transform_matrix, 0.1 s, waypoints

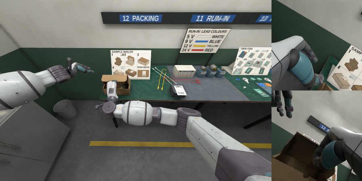R 745 176 143, 85 -1 -53, 53 0 85, 0, tips 20 49 152, 26 66 155, 9 55 85. L 824 373 234, 57 -58 -58, -71 -70 0, 26, tips 21 -26 153, 22 -91 155, 8 -54 92. Base. Head 0 46. Camera 195 0 647, 70 0 -72, 0 -100 0
right matrix: 0.008 0.528 0.849 0.745 1.000 -0.001 -0.009 0.176 -0.004 0.850 -0.528 0.143; gripper: 0.000; thumb: 0.020 0.049 0.152; index: 0.026 0.066 0.155; middle: 0.009 0.055 0.085
left matrix: 0.408 -0.713 0.570 0.824 -0.414 -0.701 -0.580 0.373 0.813 0.000 -0.582 0.234; gripper: 0.026; thumb: 0.021 -0.026 0.153; index: 0.022 -0.091 0.155; middle: 0.008 -0.054 0.092
base: 0.000 0.000 0.000
head: 0.002 0.802

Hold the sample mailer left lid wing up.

right matrix: 0.009 0.580 0.815 0.768 1.000 -0.001 -0.010 0.176 -0.005 0.815 -0.580 0.177; thumb: 0.021 0.052 0.152; index: 0.026 0.063 0.155
left matrix: 0.410 -0.712 0.570 0.826 -0.414 -0.702 -0.579 0.373 0.813 0.001 -0.583 0.233; gripper: 0.027; thumb: 0.022 -0.026 0.153; middle: 0.008 -0.054 0.093
base: 0.000 0.000 -0.001
head: 0.015 0.804
